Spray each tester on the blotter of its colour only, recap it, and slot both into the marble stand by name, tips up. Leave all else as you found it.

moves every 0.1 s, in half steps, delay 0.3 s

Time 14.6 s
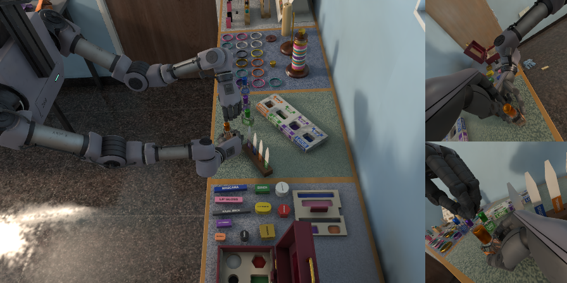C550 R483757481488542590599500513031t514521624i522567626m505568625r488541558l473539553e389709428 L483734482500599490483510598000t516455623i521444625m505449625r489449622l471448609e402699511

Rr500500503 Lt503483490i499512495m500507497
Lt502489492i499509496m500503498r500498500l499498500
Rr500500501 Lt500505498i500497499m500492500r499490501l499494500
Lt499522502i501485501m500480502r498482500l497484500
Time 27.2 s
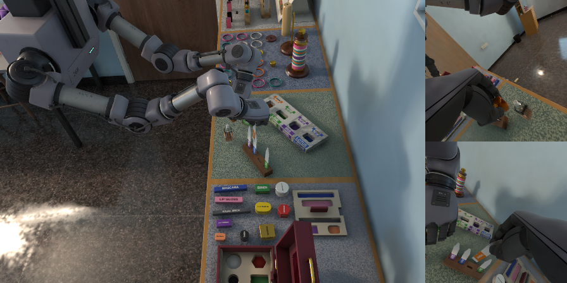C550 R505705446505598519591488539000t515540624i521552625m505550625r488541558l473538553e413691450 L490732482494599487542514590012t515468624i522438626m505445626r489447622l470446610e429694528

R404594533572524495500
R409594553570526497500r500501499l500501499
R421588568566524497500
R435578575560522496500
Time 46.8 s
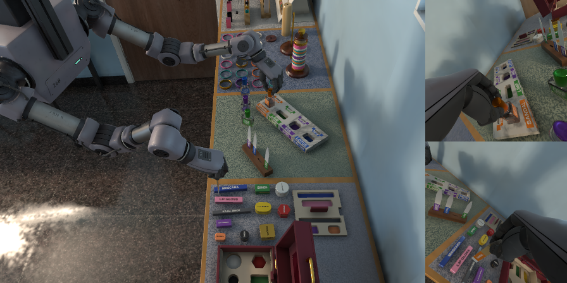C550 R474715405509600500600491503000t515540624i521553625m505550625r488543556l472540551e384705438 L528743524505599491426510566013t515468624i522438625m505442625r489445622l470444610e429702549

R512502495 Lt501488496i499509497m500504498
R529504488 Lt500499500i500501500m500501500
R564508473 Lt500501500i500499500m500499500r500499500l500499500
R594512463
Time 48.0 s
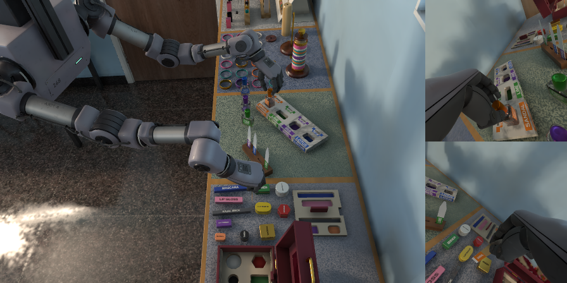C550 R501718394509600501599491504000t515540623i521553625m505550625r488543556l472540551e399677424 L527739521506599491425510565029t515476624i522432625m505432625r488437622l469437610e428704549

L418484395504478500500m500496500
L421496399504480500500i500499500r500498500
L430500413502484502500
L456502445502490502500
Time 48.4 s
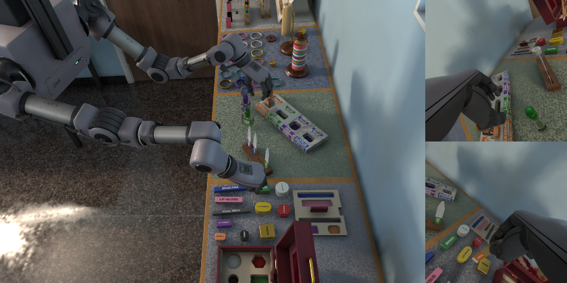C550 R502718394510600500599490504000t515540623i521553625m505550625r488543556l472540551e400674424 L510731501508600494415510552037t515479624i523427625m505427625r487427622l466426610e414716533

L478500471502494500500
hold
hold
hold
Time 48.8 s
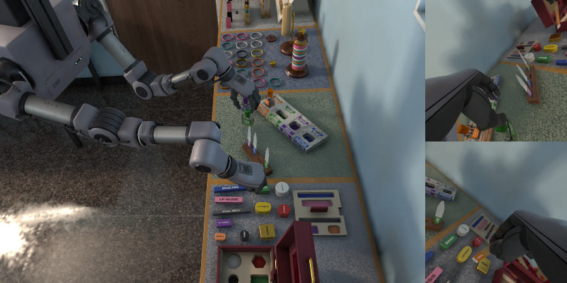C550 R502718394510600500599490504000t515540623i521553625m505550625r488543556l472540551e400674424 L500731489508600496411509545038t515480624i523426625m505427625r487427622l466426610e405718519

B500500501
B501501508
B504502520
B506503534
B509503546
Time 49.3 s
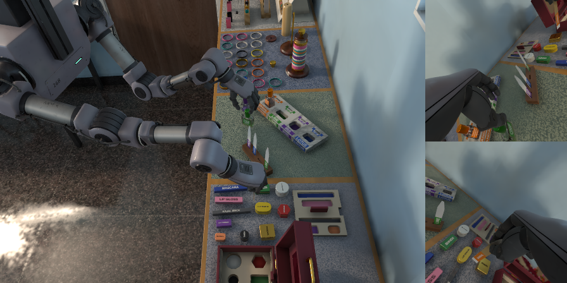C550 R502718395510600500599490504000t515540623i521553625m505550625r488543556l472540551e400675424 L500731489508600496411509544038t515480624i523426625m505427625r487427622l466426610e404718518

Rt500511496i500494498m500495498 B510504556
B512505566
B513506574
B514506579
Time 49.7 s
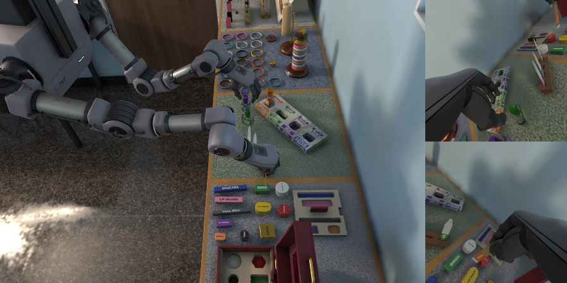C550 R515718413510600501598490514000t515540623i521553625m505550625r488543556l472540551e408674430 L503731506508600497407509535038t515480624i523426625m505427625r487427622l466426610e404718524

B514506580
B515506582
B515506580
B514506576
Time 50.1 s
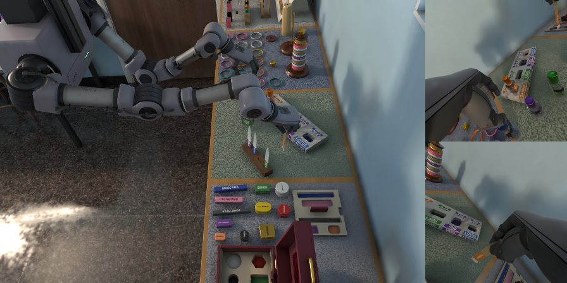C550 R535718453509600503593490535000t515540623i521552625m505550625r488543556l472540551e426674447 L504731542509600499402509515038t515480624i523426625m505427625r487427622l466426610e404718538

B512506569
Rm500494497 L498502498 B511505561
B509504551
B507503539
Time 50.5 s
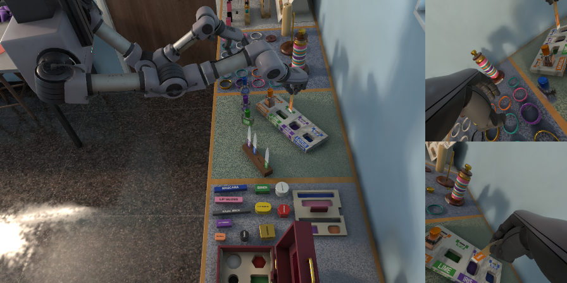C550 R546718500508600505583490554000t515540623i521552625m505550625r488543556l472540551e442674470 L496731580509600501401509493038t515480624i523426625m505427625r487427622l466426610e399718554

B505502528
B503501514
hold
hold
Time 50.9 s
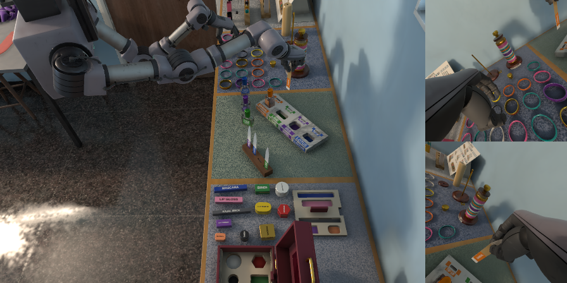C550 R547718531507600506575490566000t515540623i521552625m505550625r488543556l472540551e450674489 L486731603509600502403509479038t515480624i523426625m505427625r487427622l466426610e393718565

hold
hold
hold
hold
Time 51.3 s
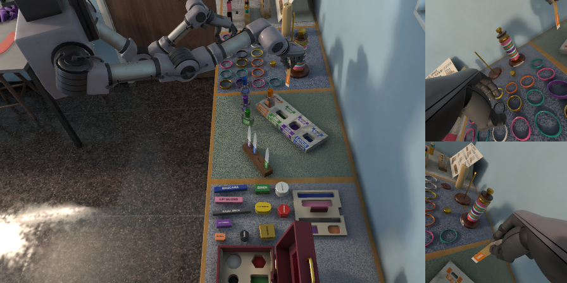C550 R548718532507600506574490566000t515540623i521552625m505550625r488543556l472540551e450674490 L486731603509600502403509478038t515480624i523426625m505427625r487427622l466426610e393718565

R494508498
R484520497
R465544492502498498500
R453560489
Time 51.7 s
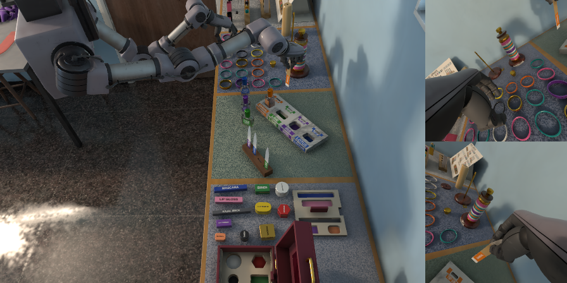C550 R548718532507600506574490566000t515540623i521552625m505550625r488543556l472540551e450675490 L486731603508600502403509478038t515480624i523426625m505427625r487427622l466426610e393718565

R457562489502498498500
R472550494
R490530497
R498516500
